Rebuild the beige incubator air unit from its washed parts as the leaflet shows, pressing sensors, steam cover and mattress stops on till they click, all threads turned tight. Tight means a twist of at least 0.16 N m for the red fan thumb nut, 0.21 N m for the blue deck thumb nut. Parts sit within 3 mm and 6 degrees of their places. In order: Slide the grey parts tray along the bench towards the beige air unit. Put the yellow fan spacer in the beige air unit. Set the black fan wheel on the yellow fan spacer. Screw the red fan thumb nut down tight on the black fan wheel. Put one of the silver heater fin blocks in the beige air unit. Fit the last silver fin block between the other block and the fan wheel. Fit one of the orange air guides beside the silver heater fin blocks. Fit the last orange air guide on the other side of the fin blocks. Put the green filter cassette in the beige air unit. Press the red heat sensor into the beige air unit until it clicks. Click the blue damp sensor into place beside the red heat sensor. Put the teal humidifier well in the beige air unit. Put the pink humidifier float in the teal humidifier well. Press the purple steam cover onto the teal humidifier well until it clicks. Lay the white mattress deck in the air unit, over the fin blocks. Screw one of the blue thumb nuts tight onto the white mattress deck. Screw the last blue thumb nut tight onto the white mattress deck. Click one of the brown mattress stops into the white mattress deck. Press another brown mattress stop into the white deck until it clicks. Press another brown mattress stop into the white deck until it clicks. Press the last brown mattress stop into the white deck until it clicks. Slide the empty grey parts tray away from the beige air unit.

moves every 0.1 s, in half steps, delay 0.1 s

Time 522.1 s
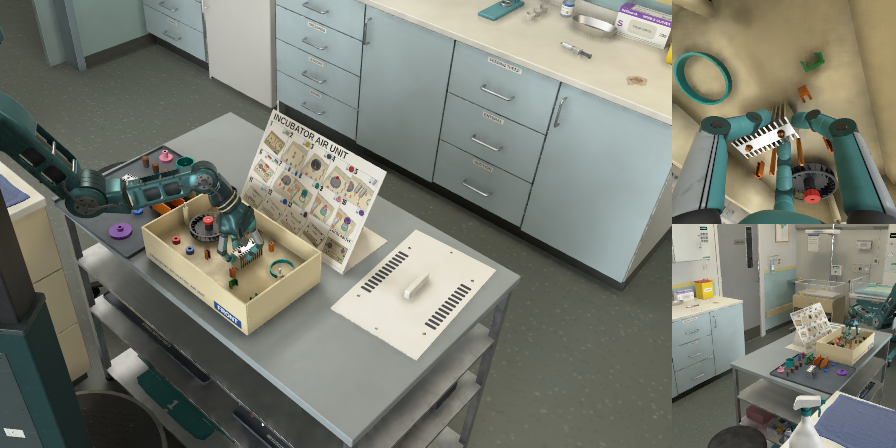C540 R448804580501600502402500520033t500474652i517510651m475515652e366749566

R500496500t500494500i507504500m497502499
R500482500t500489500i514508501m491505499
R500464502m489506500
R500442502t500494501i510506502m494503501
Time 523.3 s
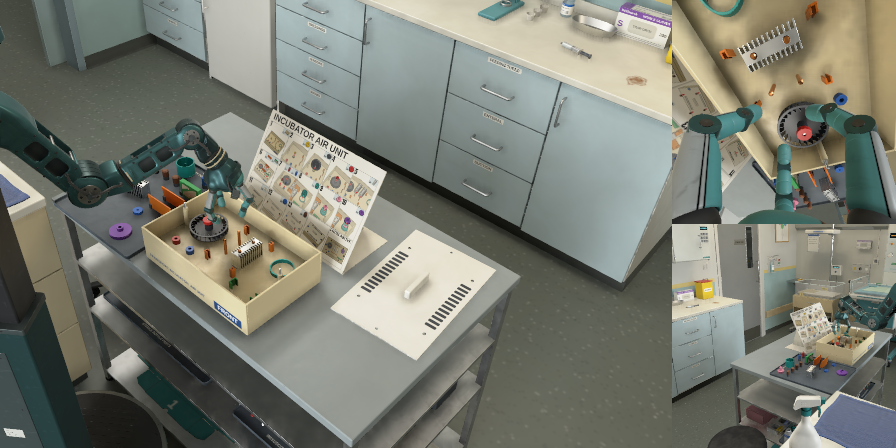C540 R437789605502600501400502506060t500462653i533519652m467519652e363749574

R440510595502482500500
R436510592500482498500
R432510590500482498500
R427512587500482500500
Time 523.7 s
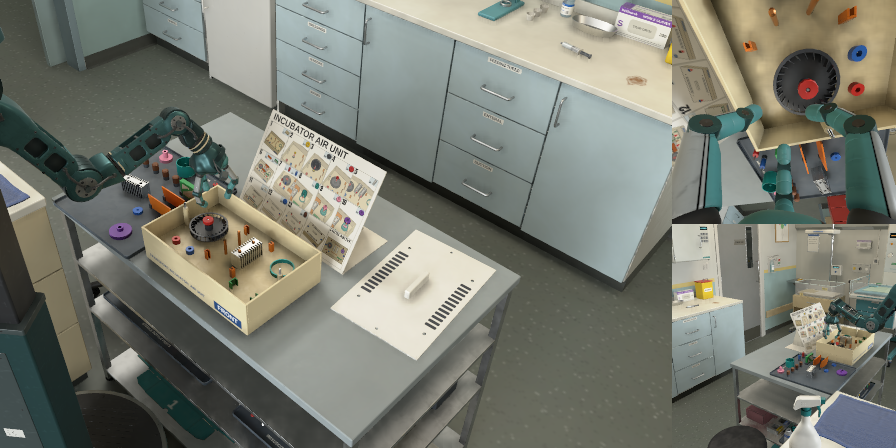C540 R425791624503600501400503493060t500462653i533519652m467519652e357750581

R423512583500482500500
R418510580500482500500
R416510576502482500500
R411510570502482500500
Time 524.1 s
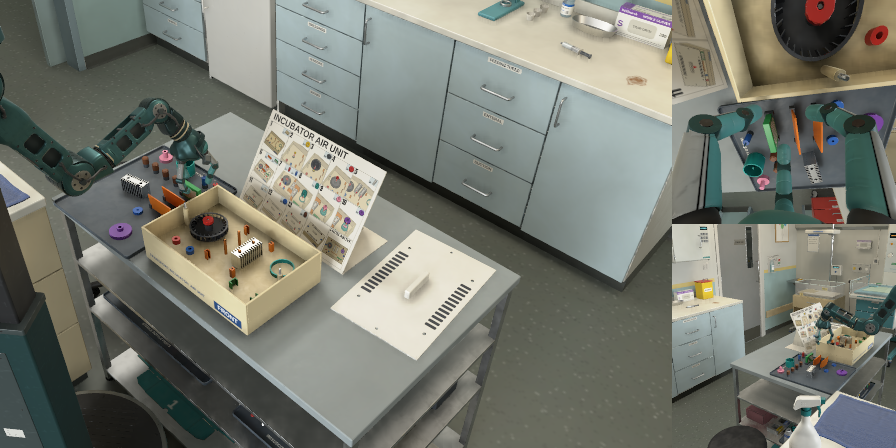C540 R409793641503600501402503480060t500462653i533519652m467519652e351750586

R409512566500482500500
R406510561500482500500
R404510559500482500500
R399512551502482500500
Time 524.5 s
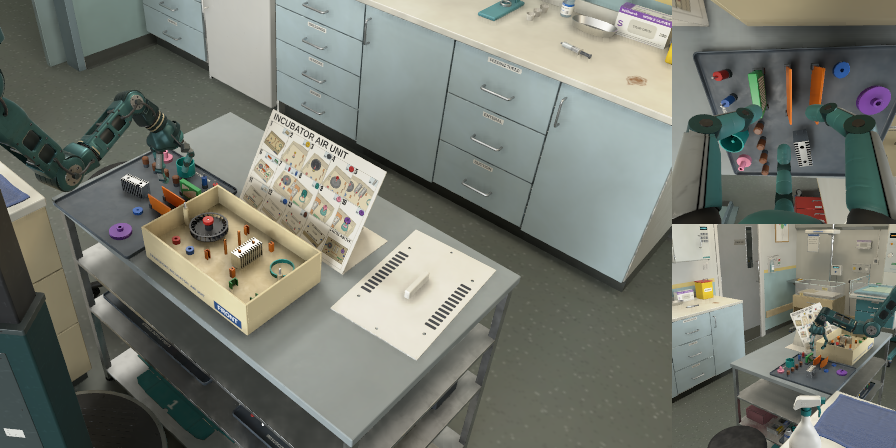C540 R387796656503600502406504466060t500462653i533519652m467519652e341751590

R397512548502482498500
R396512544500482498500
R400516541500482500500
R413534534500484500500
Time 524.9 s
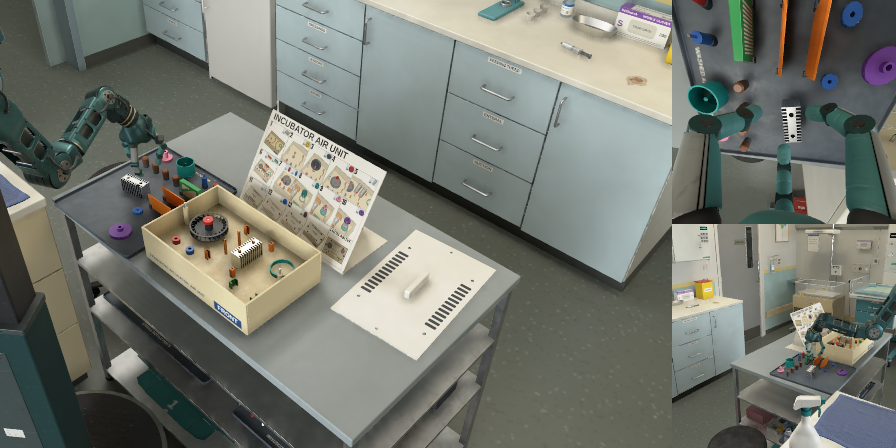C540 R369798665505600502410505456060t500462653i533519652m467519652e335751592

R432554524500488500500
R461556512
R485548506
R498526502
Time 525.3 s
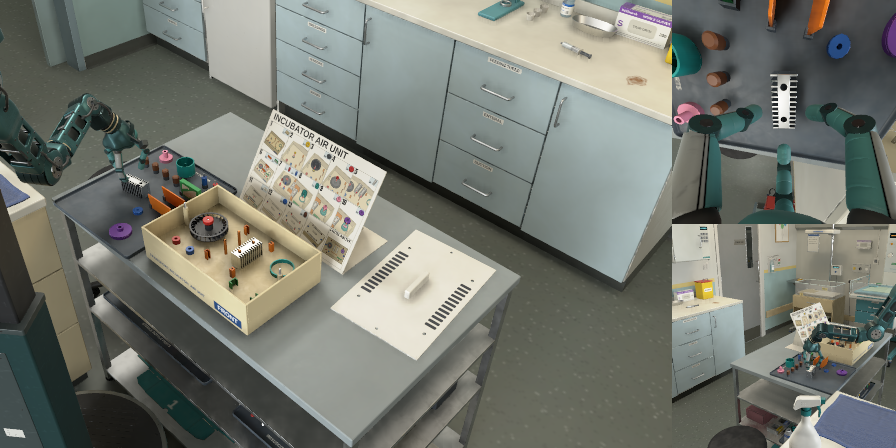C540 R357808669505600502414505450060t500462653i533519652m467519652e330751593

R500510500
hold
hold
hold
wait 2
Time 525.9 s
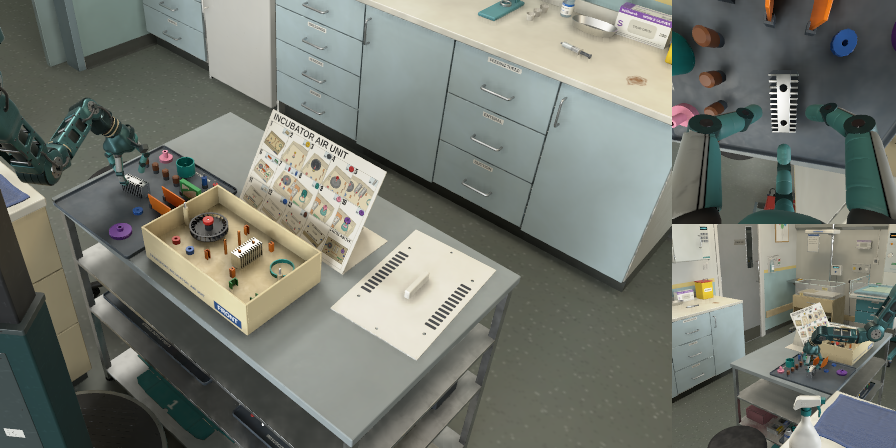C540 R357810669505600503414505450060t500462653i533519652m467519652e330751593

R502516500500498500500t500506500i496498500m504498500
R502530502
R502528500t500506500i496498500m504498500
R500516502t500506500i496498500m504498500
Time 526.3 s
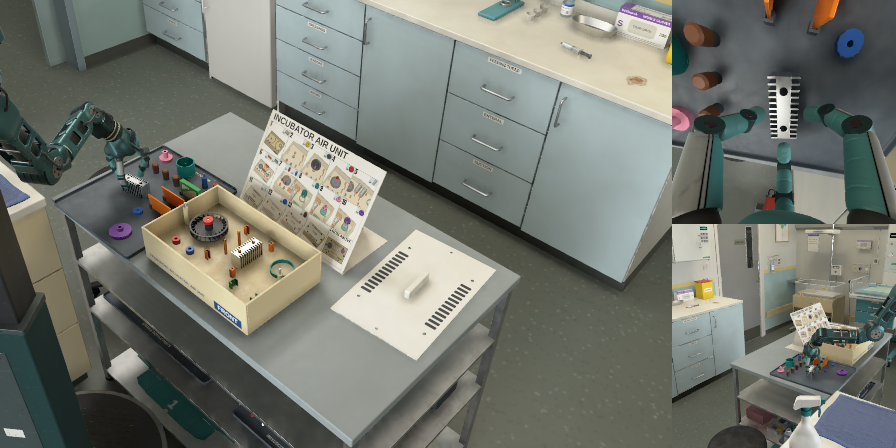C540 R357814669505600502414505449052t500467653i530517652m470518652e330751594

R500508500t500505500i496498500m504498500
Rt500506500i496498500m504498500
Rt500506500i496498500m504498500
Rt500503500i496498500m504498500
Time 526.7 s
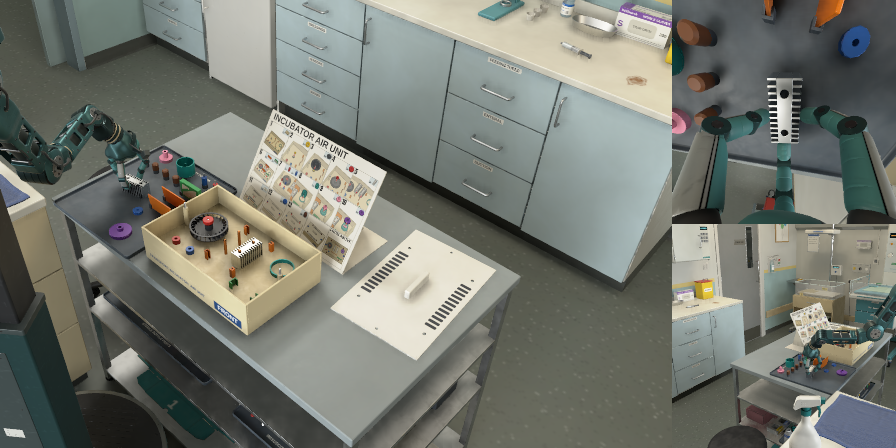C540 R357816669505600503414505449042t500473653i526515652m474515652e330751594

Rt500500499i500500499m504498500
Rt500507497i493496497m506496497
Rt500520491i478487489m521488489
Rt500529485i466480479m531482479
Rt500523489i472483484m525485486
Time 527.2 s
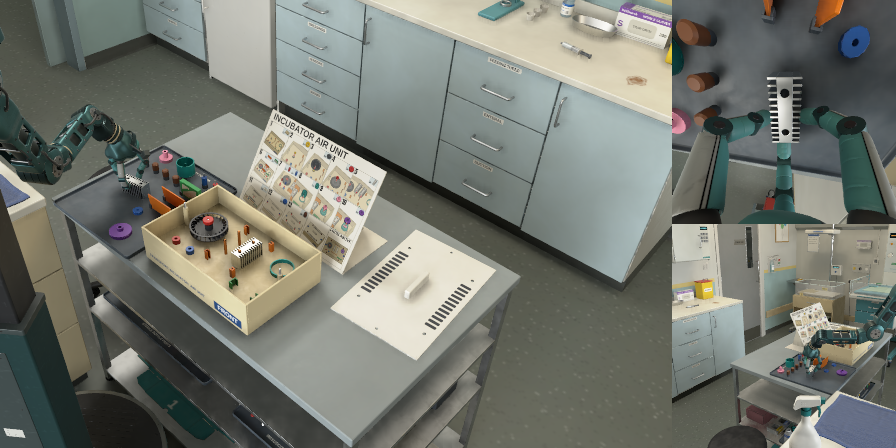C540 R357816669505600503414505449036t500476652i525514652m477513651e330751594

R500496500i472483484m521488488
R500478500t500522489i472483484m518489490
R500454500i472483484
R500422500t500524488i470481482m520489489
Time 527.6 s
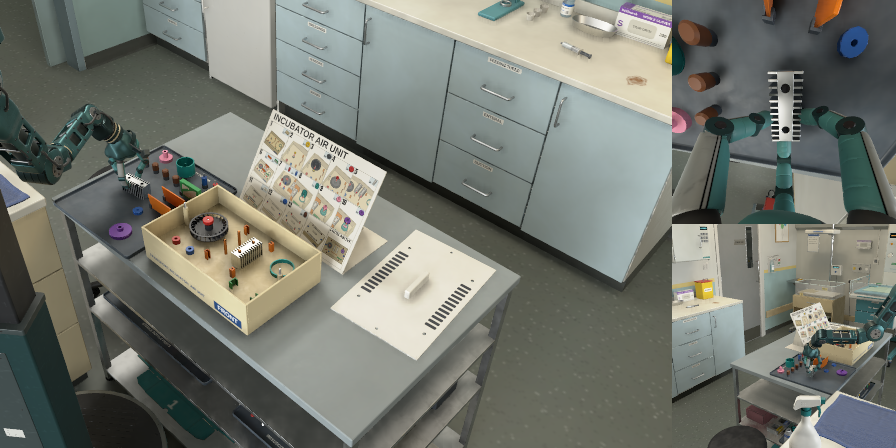C540 R357814669505600502414505449031t500477652i524514652m482510649e330751594

R504402498500502500500i470481482
R517392494500508500500t500527486i467479478m523487486
R537402488500516500500t500530484i464477475m526485483
R560432481500528500500t500531482i463476473m528484482
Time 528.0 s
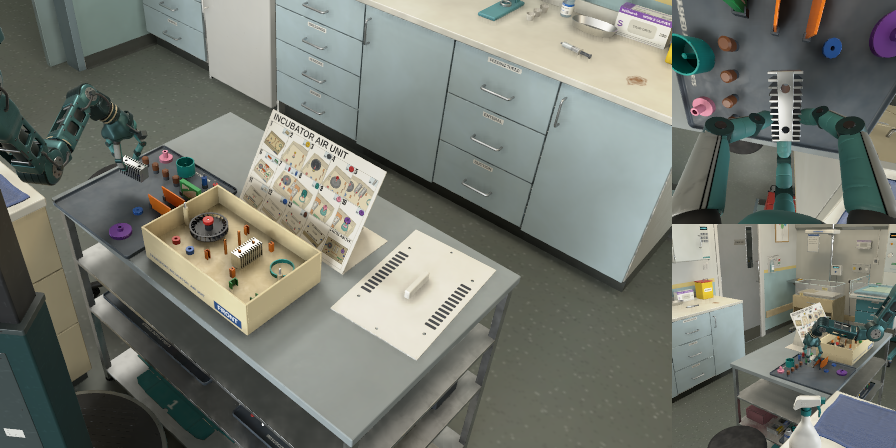C540 R358796669505600503413505451031t500477652i524514652m482510649e331751594

R578464475498536500500i463476473
R585486472498540500500i463476473m527485482
R585494470500540500500i463475473
R583498467500540500500i463475473m526485483
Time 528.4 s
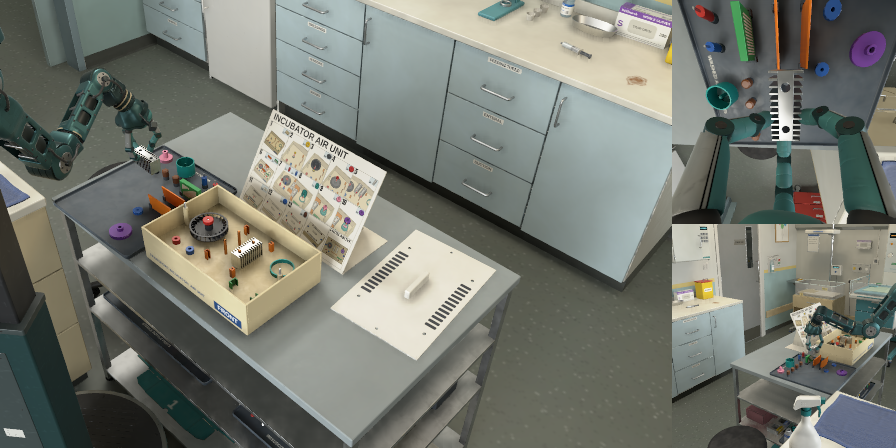C540 R372787664505600502404505472030t500477651i524514652m483510649e336748597

R581498465500540500500t501531482i463475472
R578496461498540498500t501531482i464475472m526486483
R578496459500540498500t501531482i464474472m526486483
R577498453500540498500t501531482i464474472
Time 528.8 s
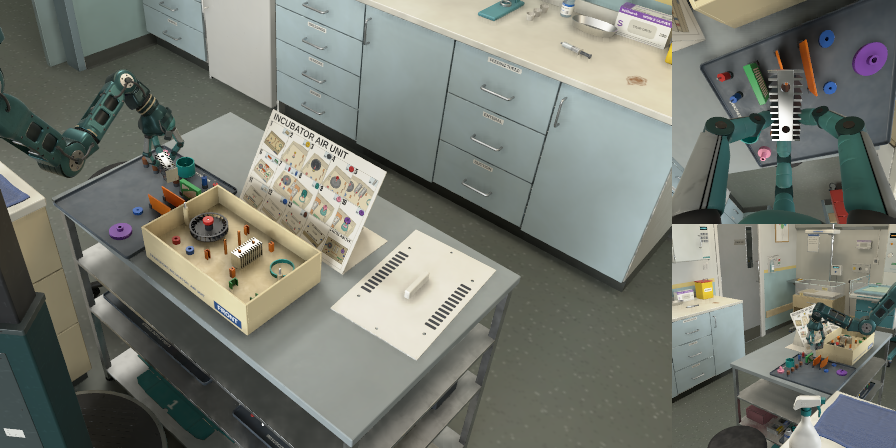C540 R391786656505600500400505504030t500477651i524514652m483510649e345746598

R577496451500540500500t501531482i464474472m526486484
R573496448498540500500t501531482i464474472m525486484
R570496446498540500500t501531482i463474472
R570496442500540498500t501531482i463473472m525487485
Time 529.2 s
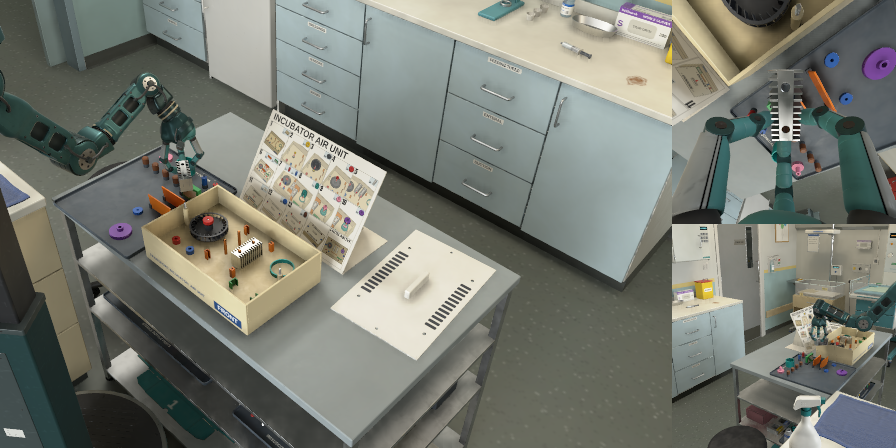C540 R407786645504600499405504532030t500477652i524514652m483510649e354743598

R568496440500540498500t501531482i463473471m525487485
R565496436498540500500t501531482i463473471m525487485
R563494437498540500500t501531481i463473470m524487485
R561496433500540500500t501531481i463473470m524487485
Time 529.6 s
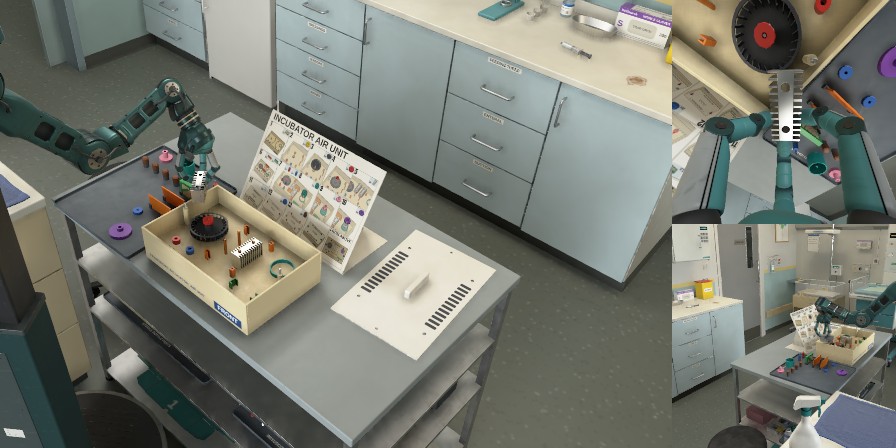C540 R419786635504600498416505554030t500477652i524514652m483510649e360741596

R559496431500540498500t501532481i463473470m524487485
R554498426500540500500t501531482i464473471m524488486
R552496426498540500500t501531482i464473471m523488486
R550496422498540500500t501531482i464472471m523488487
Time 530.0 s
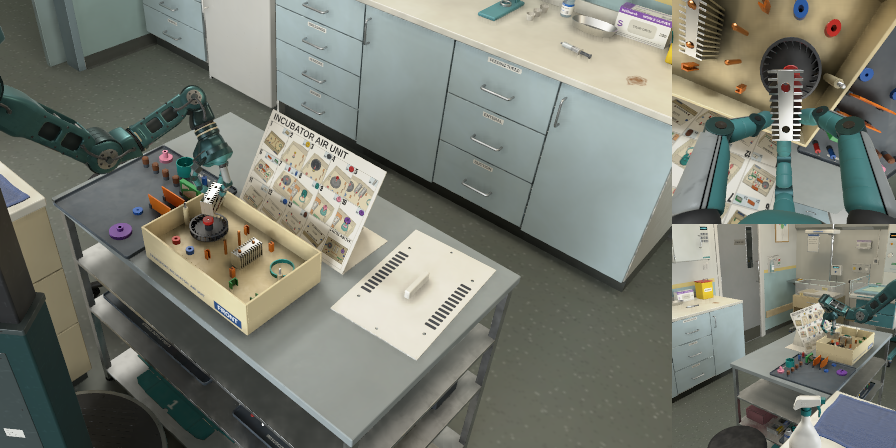C540 R431785620503600497435504576030t500478651i524514652m483510649e368738593

R550496422500540498500t501531482i464472471m523488487
R546504424500538500500t501531482i464472471m523488487
R541510433498534500500t501531482i464472471m523488487
R525524455498522500500t501531482i464472471m522489487
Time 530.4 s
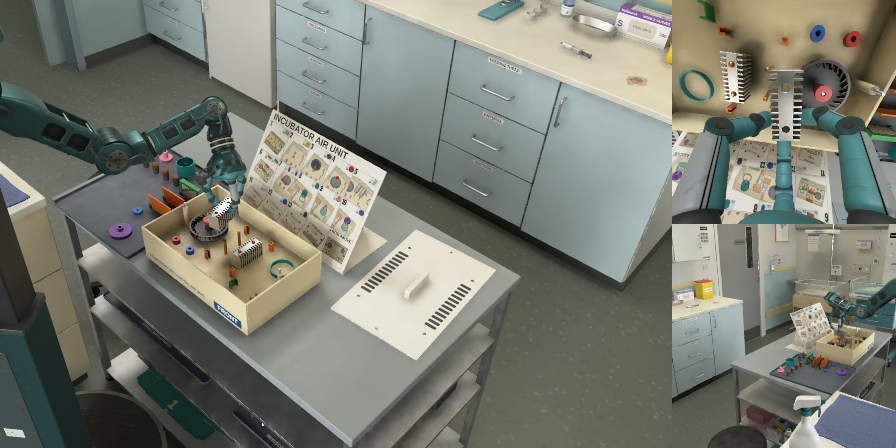C540 R442786603502600496462504592030t500477651i524514652m483510650e379733587

R512532479500510498500t501531482i464472471m522489488
R501526494500504500500t501531482i464472471m522489488
Rt501531482i464472471m522489488
Rt501531482i465471471m522489488
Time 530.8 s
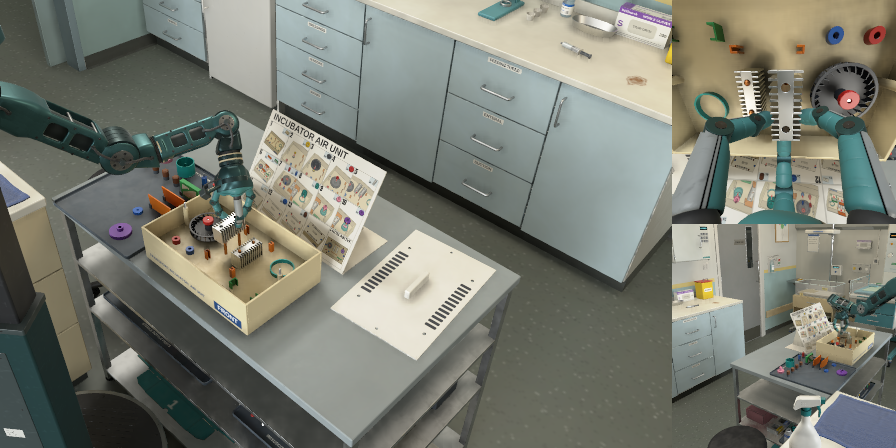C540 R445791598502600496469505595030t500478651i524514652m483510650e380732586

Rt502531482i465471470m521489488
Rt502531482i465471471m521490489
Rt502531482i465471471m521490489
Rt502531482i465471471m521490489
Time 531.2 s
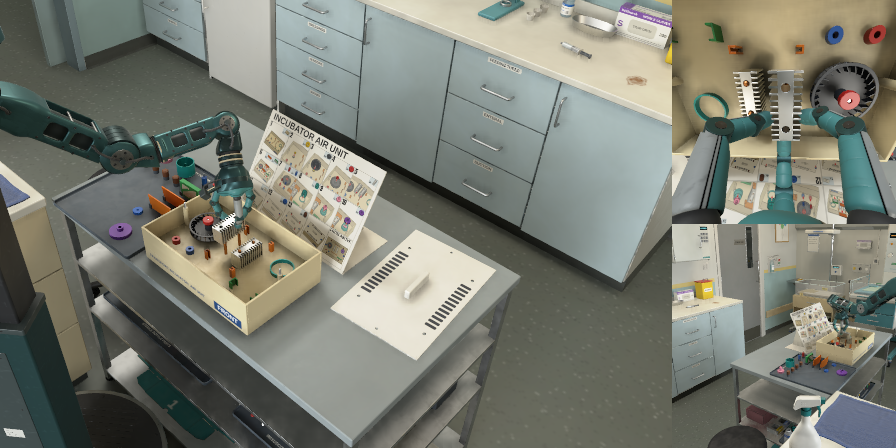C540 R445791598501600495469505595030t500478651i524514651m483510650e380732586

Rt502531482i465471471m521490489
Rt502531482i465471470m520490489
Rt502531482i465471470m520490489
Rt502530482i465471471m520491490
R500496500t502530482i466471471m520491490
Rt502530482i466471471m519491490e500516500
Rt502531482i466470470m519491490e500528500
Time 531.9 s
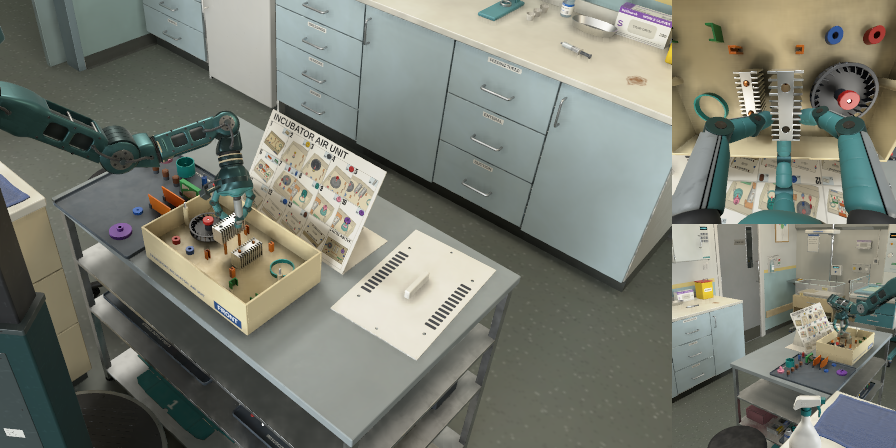C540 R445791598501600495469505595030t500477651i524514651m482510650e380732586

Rt502531482i466470471m519491491e500536500
R500498500t502531482i466470471m519491491e502530502
Rt502531482i466470471m519492491e502526502
Rt502530482i466470471m519492491
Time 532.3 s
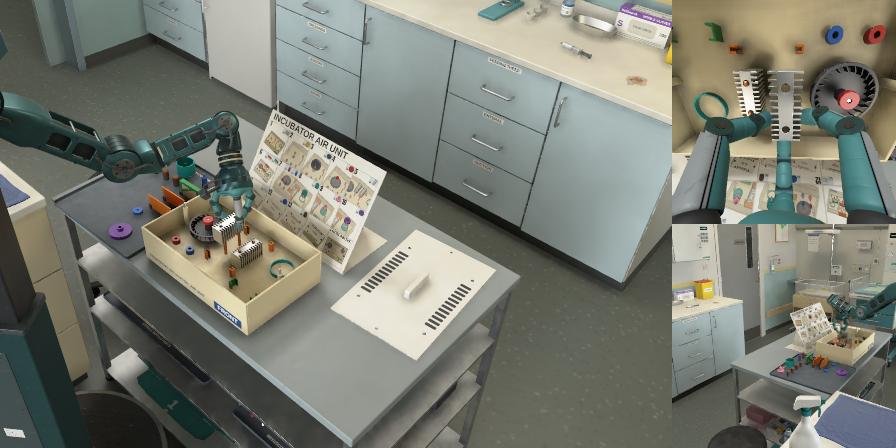C540 R444791598501600495469505595030t500477651i524514651m482510650e381739586

Rt502530482i466470471m518492491
Rt502531482i466470471m518492491
Rt502531482i466470471m518492491
R500500500t502531482i467470471m518492491
Rt502530482i467470471m517492492
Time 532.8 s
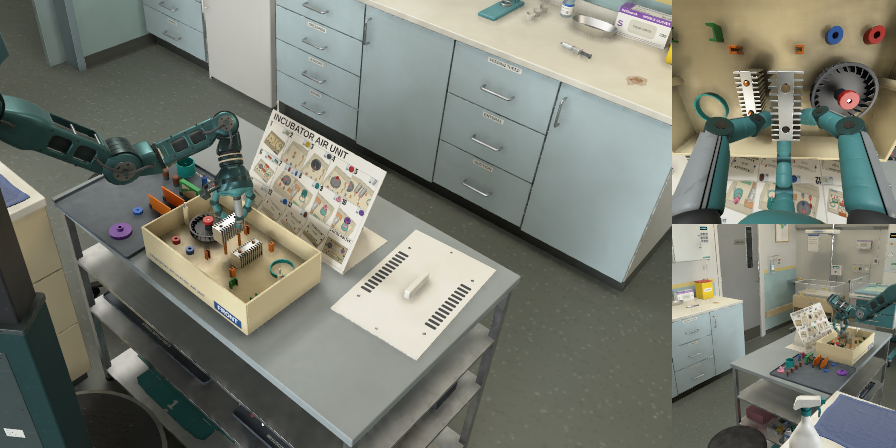C540 R445791598501600495469505595031t500478651i524514651m482510650e381740586

Rt502530482i467470471m517493492
R506502503494500505500t502530482i467469471m517493492
R513504507491502509500t502531482i467469471m517493492
R511508507493502509500t502531482i467469471m517493492
R502514504t502530482i467469471m517493492
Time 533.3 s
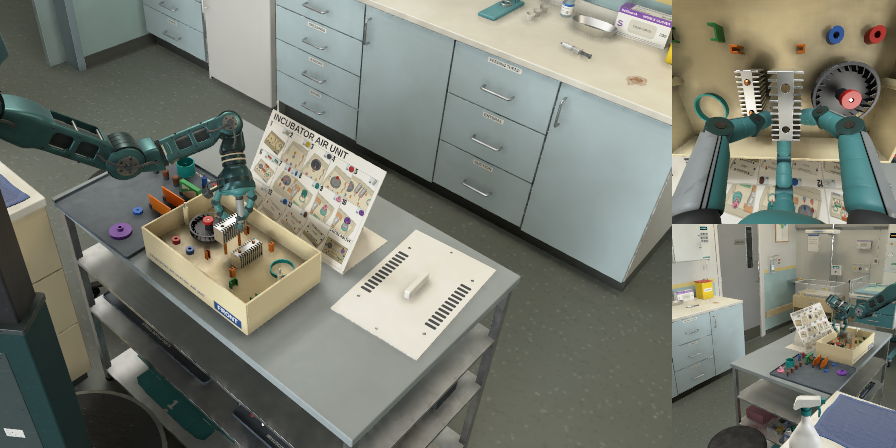C540 R446791599498600492470507595031t500477651i524514651m482510650e384736588

R498522500t502530482i467469471m517493492
R498526498t502530482i467469470m517493492
R498534498t502530482i467469470m516494492
R500538500t502530482i467468470m516494492
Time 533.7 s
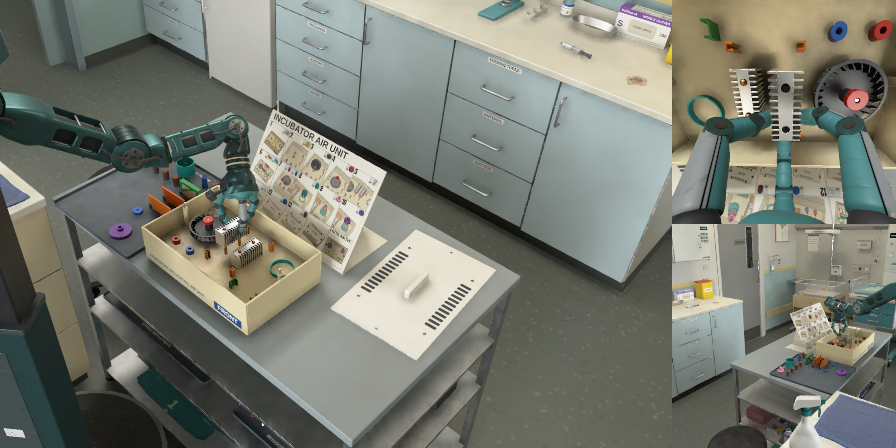C540 R446796599497600491470507595031t500477651i524514651m482510650e386733589

R500540500t502531483i467468471m516494493e504496504
R500534500t502531482i467468471m516494493e504496504
R500520500t502531482i467468471m516494493e504494502
R500506500t502531482i467468471m516494493e502492502
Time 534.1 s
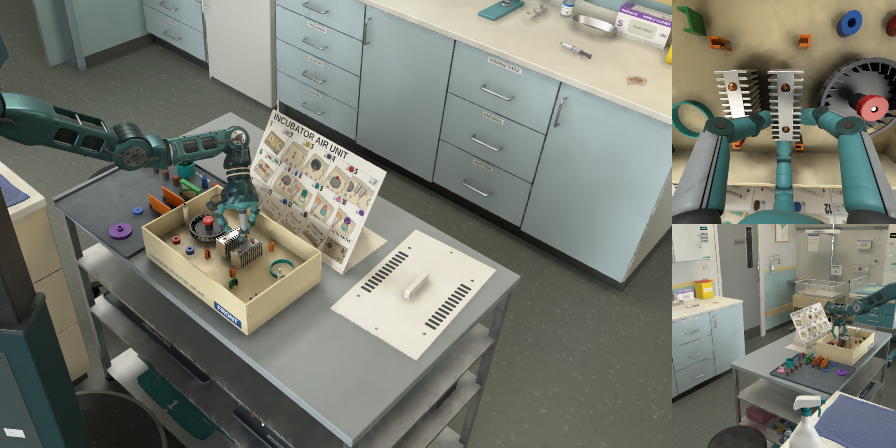C540 R446804599496600491470507595031t500477651i524514651m482510650e387732590

Rt502531482i467468471m516494493e498498502
Rt502531482i467468471m516494493
Rt502525487i470474477m513495495
Rt501510496i488489494m505498498
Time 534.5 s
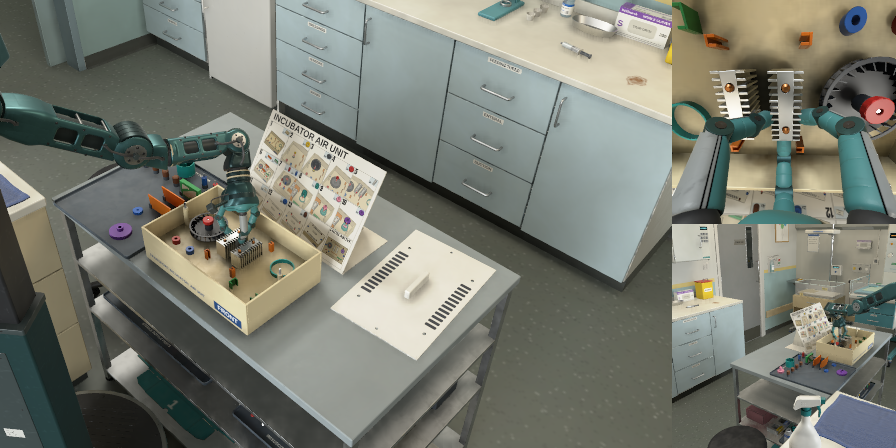C540 R446805599497600491470507595031t500477651i524514651m482510650e387731590

Rt500499500i500500501m499500500
R498498500t500499500i501500500
Rt500499500i501501500m498501500
Rt500499499i501501499m498501500
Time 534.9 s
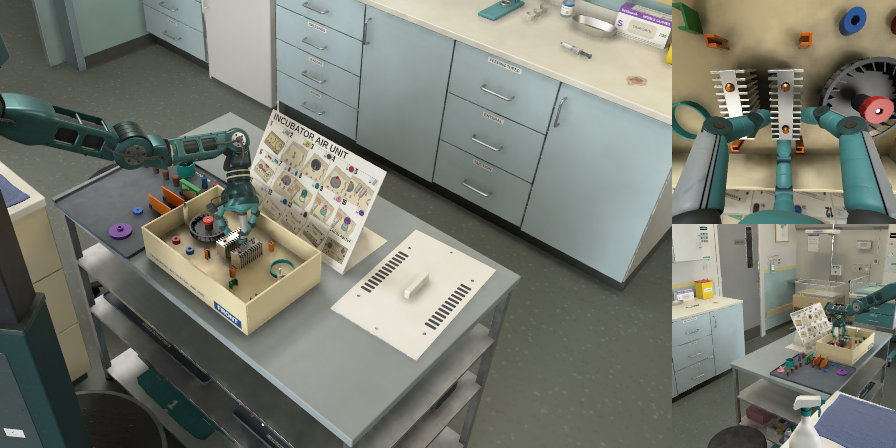C540 R446804599497600491470507595035t500475652i526515652m481511651e387732590

R500498500m498501500
R500488498t500499499
R500476498
R500480498
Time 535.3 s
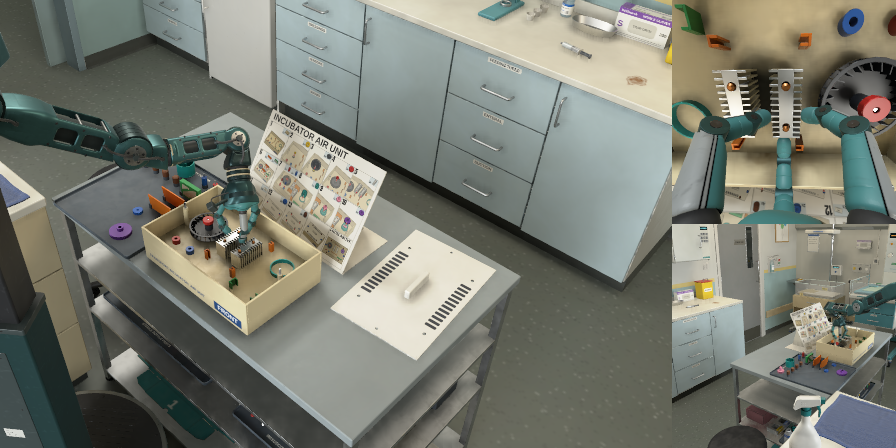C540 R446803599496600491470507595038t500474651i527516652m479512651e387732590

R500490500t500499500m499501500
Rt500498501m497502501
Rt500498501i498499501m496502501
Rt500498501i499499501
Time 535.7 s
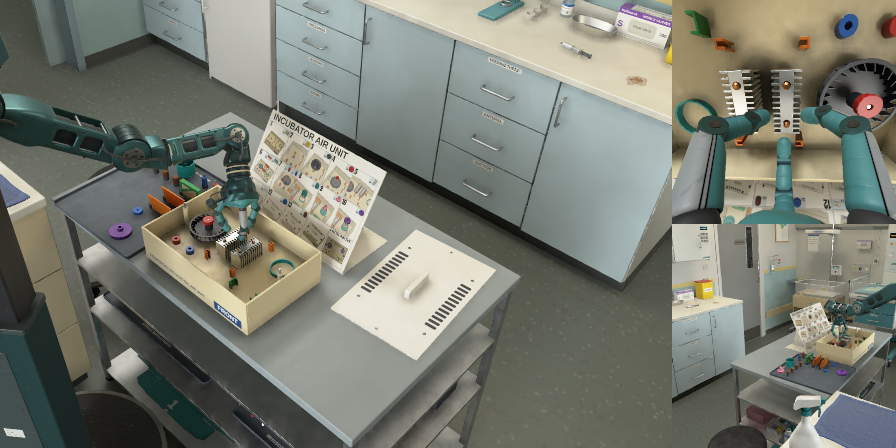C540 R446801599496600491470507595040t500472652i527516652m477513651e386733589

Rm498501501
R496490504500498500500t500504500i497498500m502499501
R491472509500494500500i496498500
R477462525502486500500t500504500i496497500m504498500
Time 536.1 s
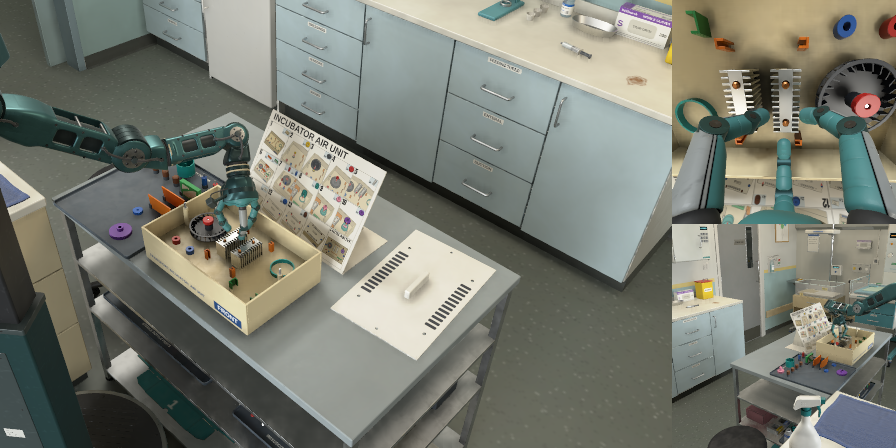C540 R446800600496600491469507595039t500473652i525514652m476514652e386734589

R457470547502476500500i497499499m503498499
R439484567502466500500t500511496i486492494m515492494
R430492574504460502500t500501499i497498499m503499499
R426494573504458502500t500511496i486492494m514492494
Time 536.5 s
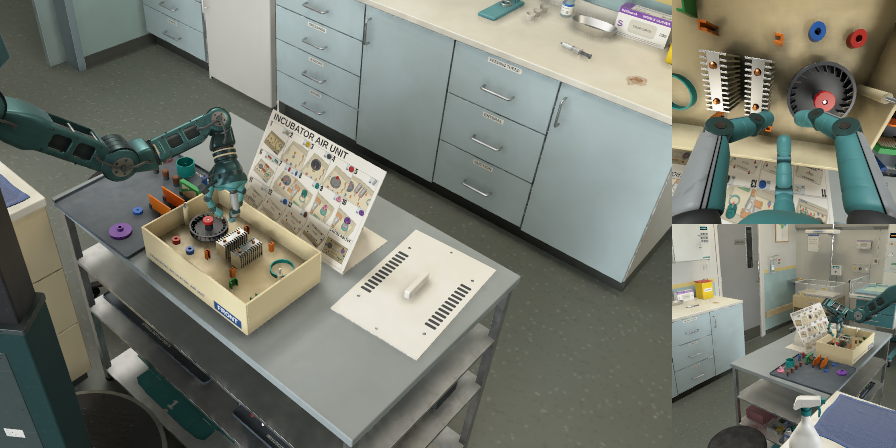C540 R437794610498600492452506587022t500480650i517510650m484509650e377741591

R423496569504460502500t500495502i505503503m494504503
R422496563504460502500
R420494559504460502500t500493503
R420494555504458502500
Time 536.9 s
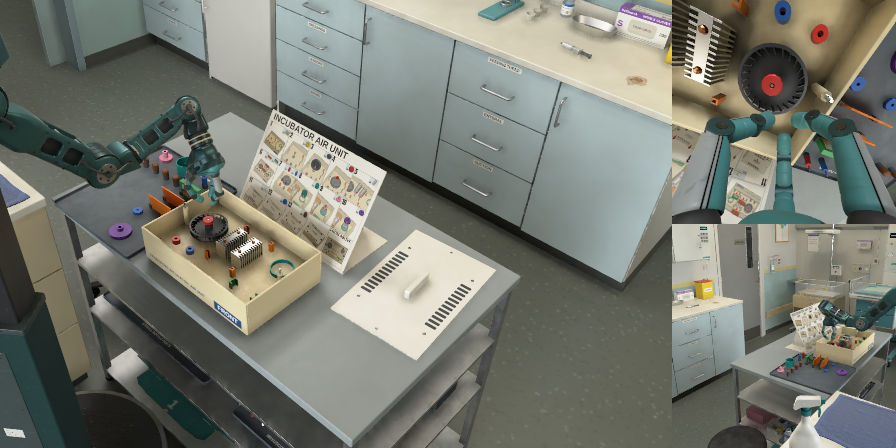C540 R421793624499600495429503570026t500478651i518510651m482510651e365749593

R417494551504458502500
R417496547504460502500
R414494544504460502500
R416498538504460502500
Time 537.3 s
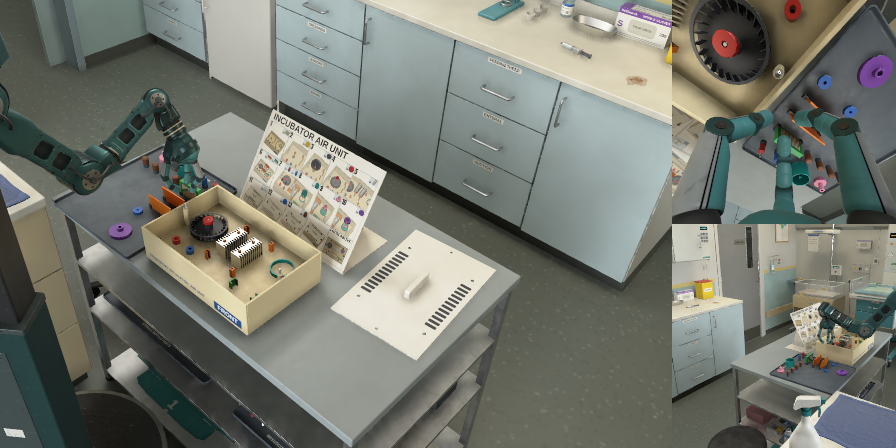C540 R404792634500600497411502546030t500476652i520511652m480512652e353755593

R415508534504458502500
R425530528504464502500
R448562520502476502500
R473578509502488502500
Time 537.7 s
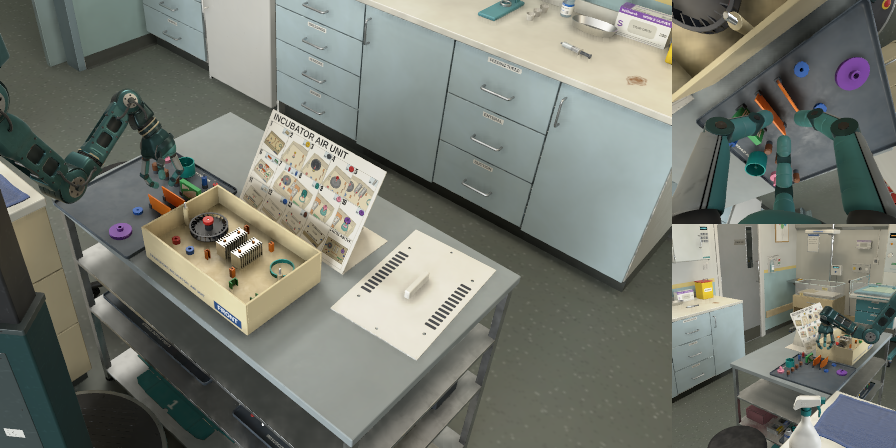C540 R388796641500600500402500521030t500476652i520511652m480512652e343760590

R490570503
R498546500500498500500
R500522500
R500506500
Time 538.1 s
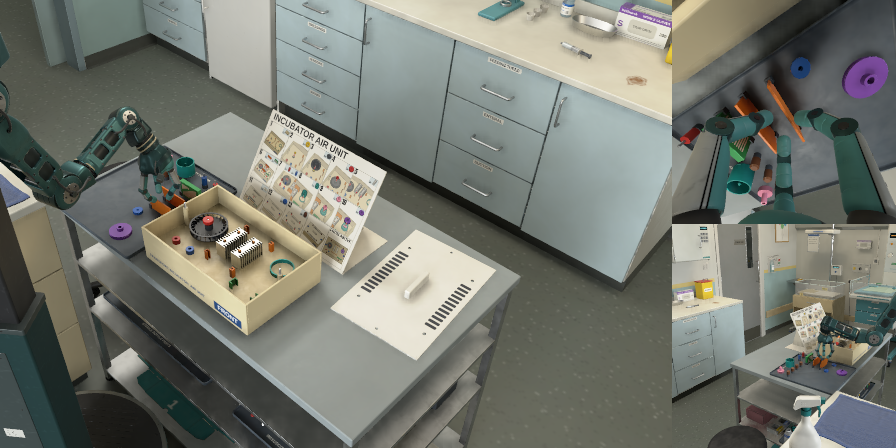C540 R386808642500600500402500517030t500476652i520511652m480512652e340762586

hold
hold
hold
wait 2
R500516498t500505500i496498500m504498500
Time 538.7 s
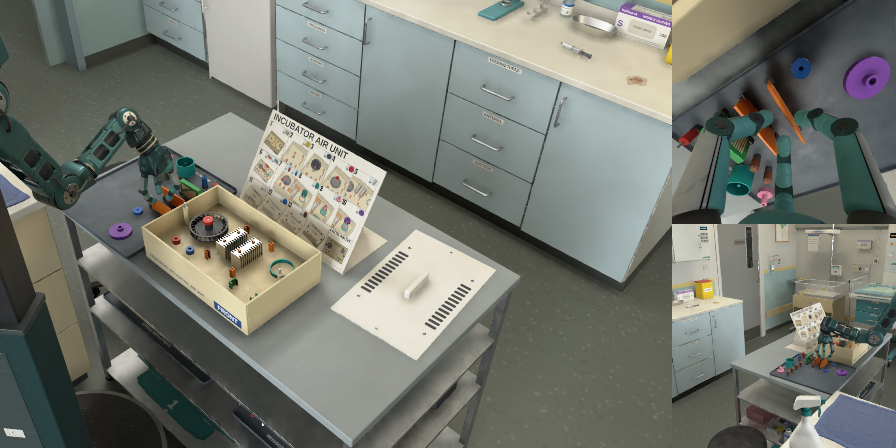C540 R386808642500600500402500517030t500476652i520511652m480512652e340762586

R500530496
R497530494500502500500t500505500m504498500
R500518498t500505500i496498500m504498500
R500508500t500505500i496498500m504498500
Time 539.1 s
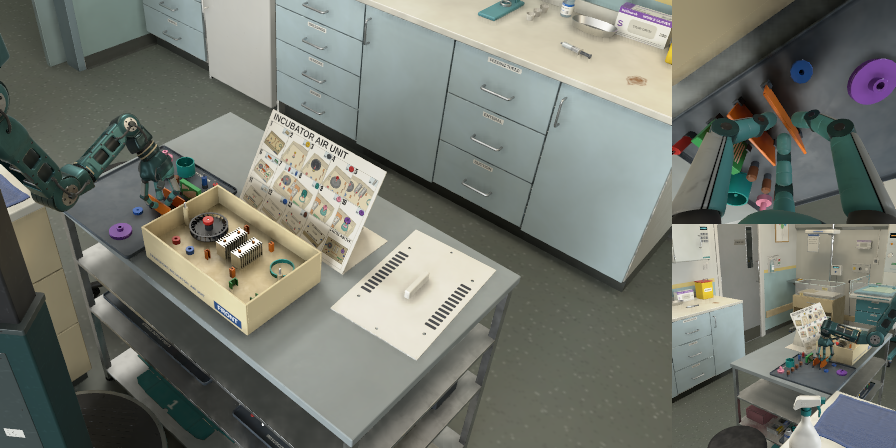C540 R386813641500600500402500518021t500481652i516509652m483510652e340762585

Rt500505500i496498500m504498500
Rt500505500i496498500m504498500
Rt500505500i496498500m504498500
Rt500505500i496498500m504498500
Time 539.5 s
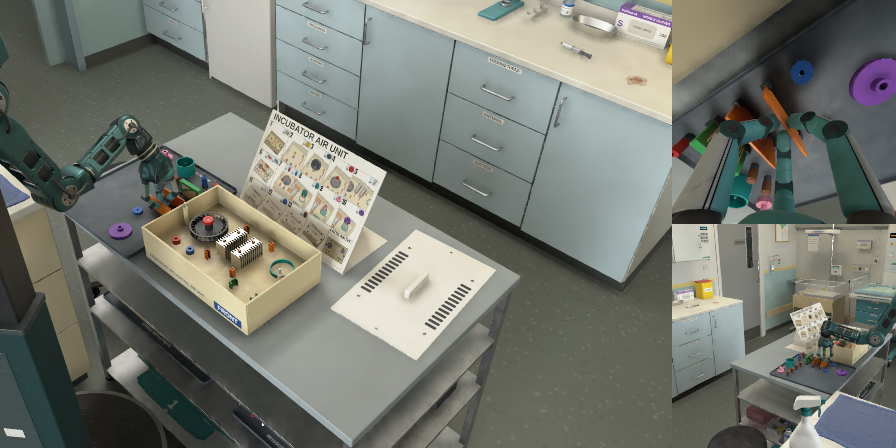C540 R386814641500600500402500518011t500487653i512507652m488507653e340763585

Rt500505500i496497500m504497500
Rt500506500i500500499m505497500
Rt500504499i498499499m501499499
Rt500505497i493496496m505497497
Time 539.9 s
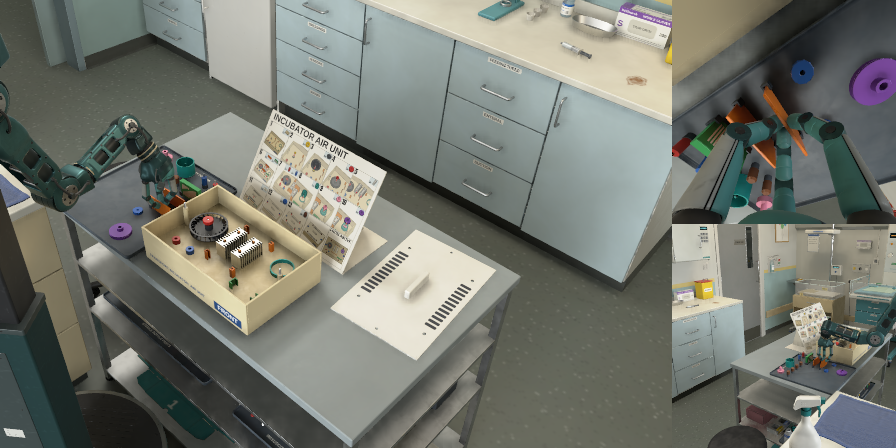C540 R386814641500600500402500518005t500491654i512507653m491505653e340763585

R498498498t500508494i487492493m510494493
R498482498t500509494i486492492m511494493
R498464500
R500444500
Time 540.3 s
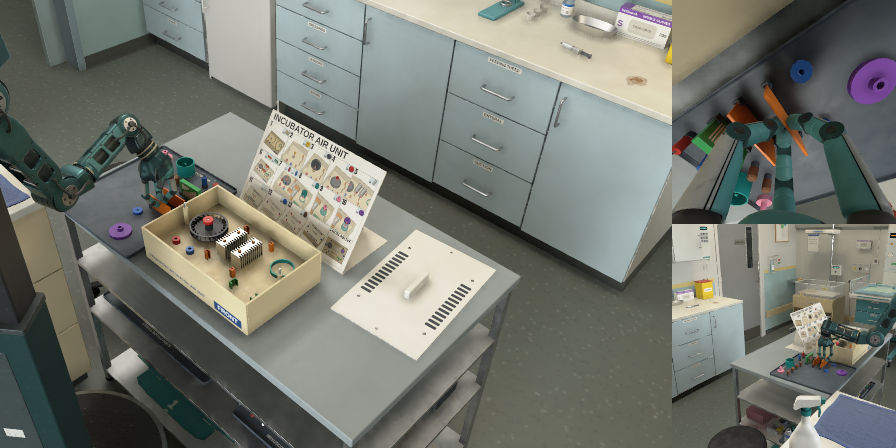C540 R385812641500600500402500518002t500493652i511506653m493504651e340763585

R502432500t500507497i489494494m507496496
R502412500
R502396500500500500500
R504386500t500507496i488493493m508495495
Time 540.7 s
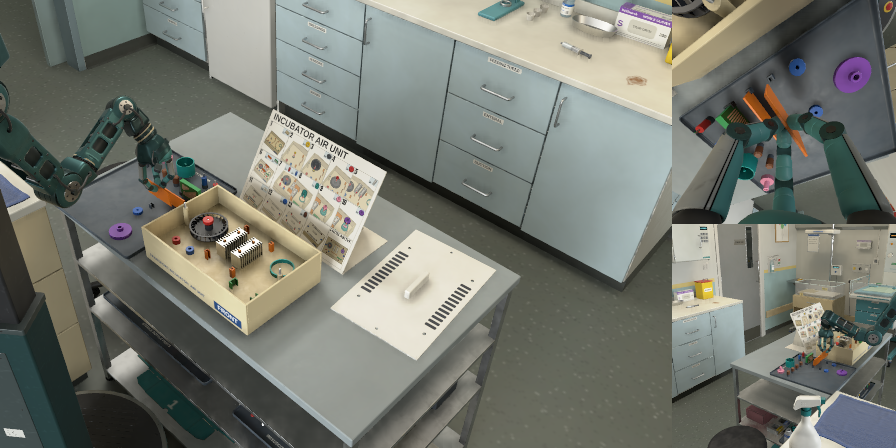C540 R386796641500600500402500518002t500493652i511506653m493504651e341761588

R514392496t500508495i487492492m509495494
R549424490498500502500t500509494i485492491m511494493
R585464485496500502500t500510495i485491491
R606500478496502502500t500508496i487492493m509495495
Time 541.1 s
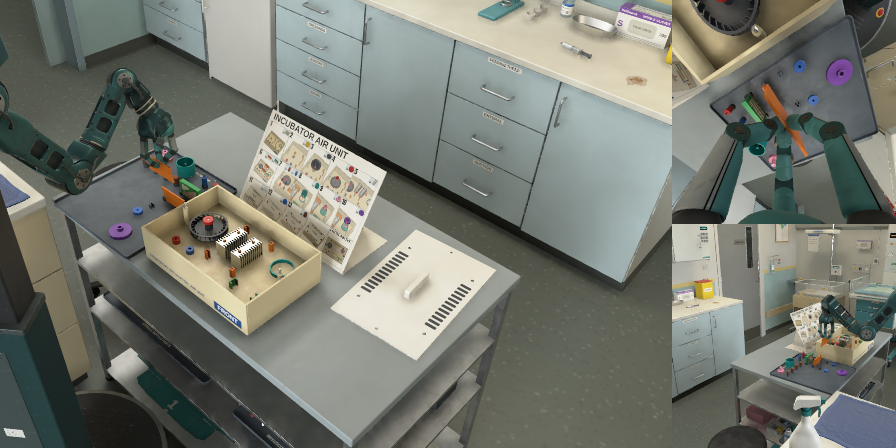C540 R395777639499600500402500518001t500493652i510506652m493504651e349755595

R612516473496502502500t500506497i489494494m507496496
R611524466496502502500t500507496i488493493m508495495
R608524460496500502500t500509495i486492492m510494494
R603524452t500510495i485491491m511494493
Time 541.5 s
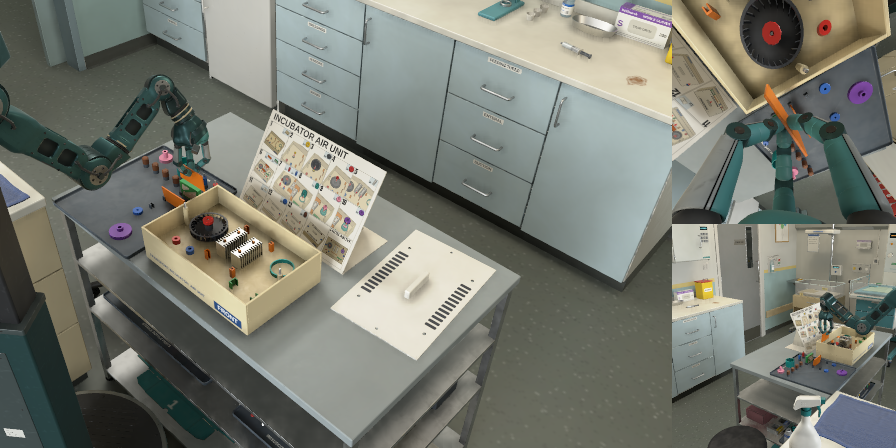C540 R417781633497600497402497519002t500493652i511506653m493504651e361751594

R601522449498500500500
R600524445498502500500
R598522439498502500500
R593522435498502500500
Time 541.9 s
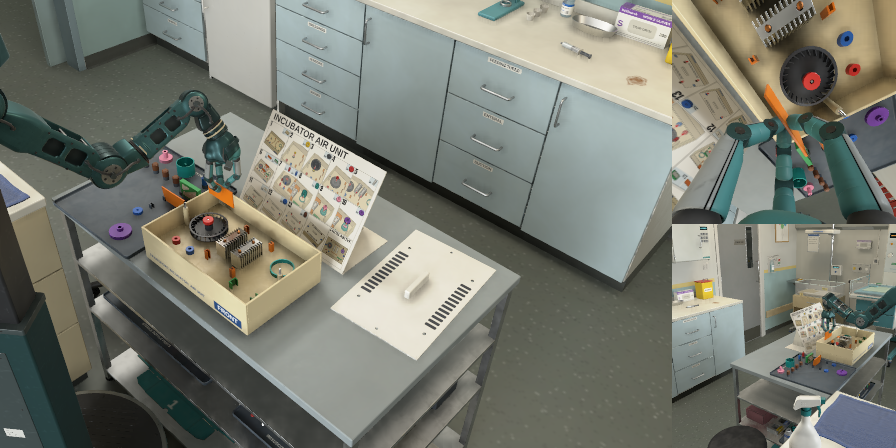C540 R435785623495600495402496520001t500493652i510506653m493504651e369748591

R591520432498500500500
R583520430498500502500
R573520436
R553524452498502500500
